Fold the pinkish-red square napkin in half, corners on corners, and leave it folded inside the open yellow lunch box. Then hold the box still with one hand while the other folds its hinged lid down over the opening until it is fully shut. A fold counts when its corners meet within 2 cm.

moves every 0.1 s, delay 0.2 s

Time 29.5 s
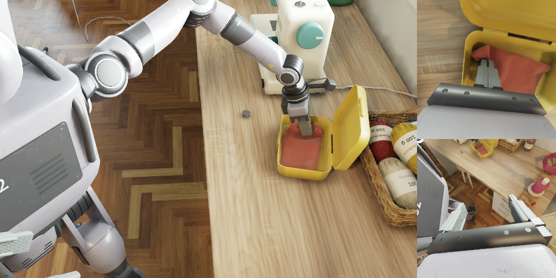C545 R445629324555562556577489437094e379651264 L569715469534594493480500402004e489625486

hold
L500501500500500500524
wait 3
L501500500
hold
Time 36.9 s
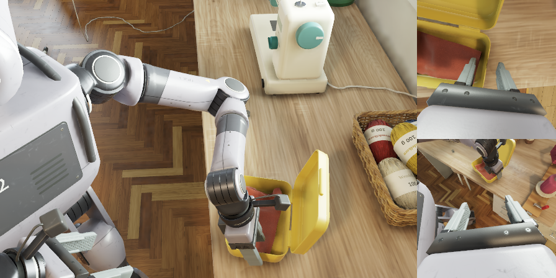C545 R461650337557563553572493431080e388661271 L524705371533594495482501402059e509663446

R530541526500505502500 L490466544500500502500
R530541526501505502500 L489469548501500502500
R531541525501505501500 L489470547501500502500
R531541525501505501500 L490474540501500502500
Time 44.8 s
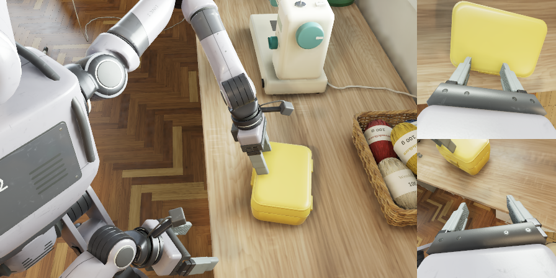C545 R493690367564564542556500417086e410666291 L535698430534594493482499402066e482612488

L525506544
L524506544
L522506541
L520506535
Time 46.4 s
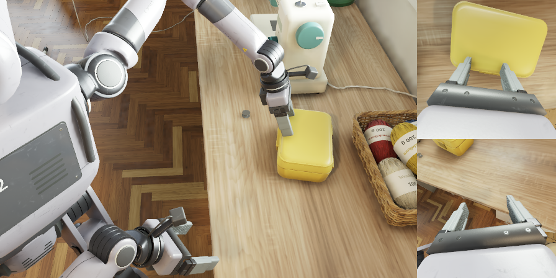C545 R493690367564564542556500417086e411666291 L552698460534594494482500402066e477609489

L498482501501499500514
L494468499e483489504
L488460500500500500500
L484457503
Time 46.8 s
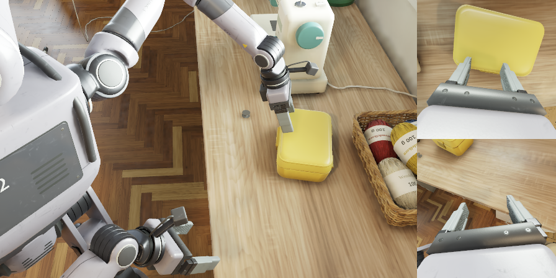C545 R494691367564565542556500417086e411666291 L552693460534594495483500401066e476607489

L481456503
L481461502
L485469502
L493484501
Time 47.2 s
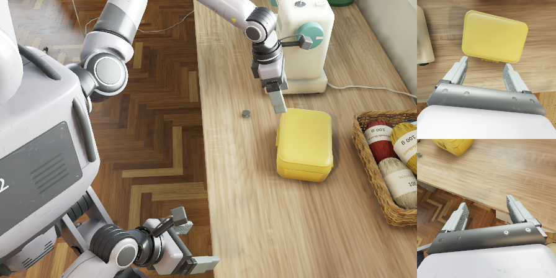C545 R494690367564564542556500417086e411666291 L545675461534594494483500402080e464600491

L498495501
L500500500
hold
hold
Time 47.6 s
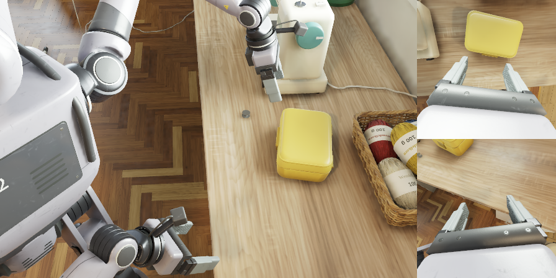C545 R494690367564564542556500417086e411666291 L542669462534594494482500402080e458597491

hold
hold
hold
hold
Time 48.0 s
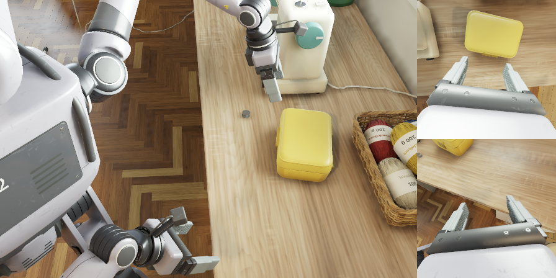C545 R494690367564564542556500417086e411666291 L542669462534594494482500402080e458597491

hold
hold
hold
hold
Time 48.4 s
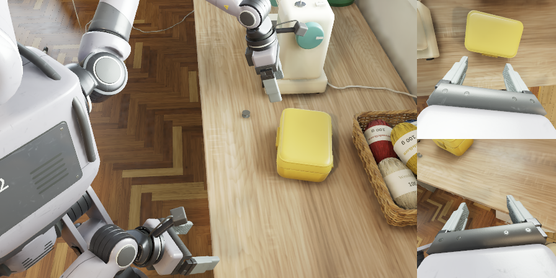C545 R494690367564564542556500417086e411666291 L542669462534594494482500402080e458597491

done
